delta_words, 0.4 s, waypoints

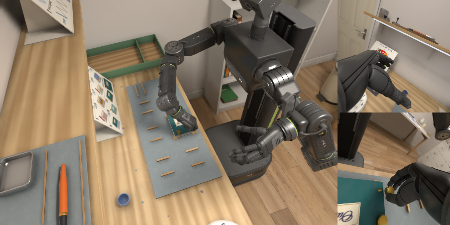R 36 884 642, 0 100 1, 96 0 -29, 13, tips 12 26 104, 20 51 105, 6 51 105, -9 36 47, -18 35 43. L 146 536 339, -85 41 32, 39 8 92, 81, tips 13 10 103, 18 -89 104, 3 -90 105, -11 -90 102, -24 -88 86. Base. Camera 946, -6 76 64, 100 7 0

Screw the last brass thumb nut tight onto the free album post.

R right 2 down 4 away 6 tipaway 0 close 13t501511497i499494498m500495498r500499500l500500500 L right 0 tipaway 0t500500500r500500500 B500500500
